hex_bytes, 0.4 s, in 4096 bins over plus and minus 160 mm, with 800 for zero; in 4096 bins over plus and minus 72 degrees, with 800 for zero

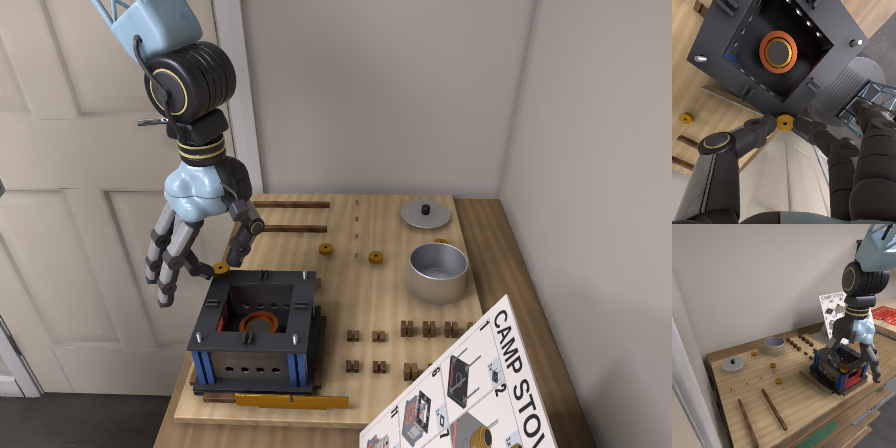R -186 491 598, -2 100 -2, -83 -3 -56, 21, tips 0 -22 174, 30 96 175, 0 23 179, -30 95 176. Base. Camera 634, -1 58 81, 100 2 0

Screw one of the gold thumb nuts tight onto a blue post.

8027FD7F080781D416C8B8007A880F8008927BE8008687FE8008A37A2800800800
